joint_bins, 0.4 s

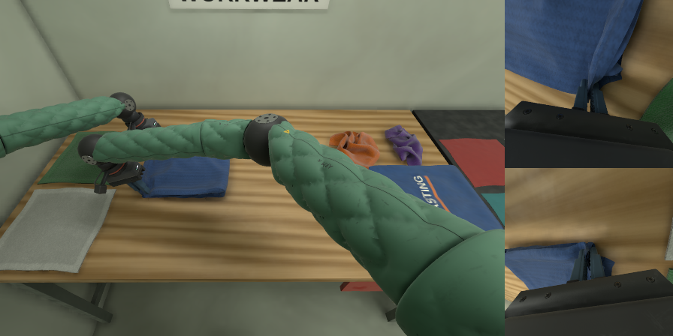R joints 72 -18 -101 63 74 -98 84, 643 373 818, 0 -35 -94, 0 94 -35, 7. L joints 72 52 -92 80 100 -63 -158, 855 374 819, 0 -34 -94, 0 94 -34, 7. Torso joints 747. Base. Head 0 48. Camera 142 7 1504, 66 0 -75, 0 -100 1

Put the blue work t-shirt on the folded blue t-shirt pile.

133 138 134 147 131 136 134 12 138 128 123 137 114 119 145 11 129 128 128 128 128 128
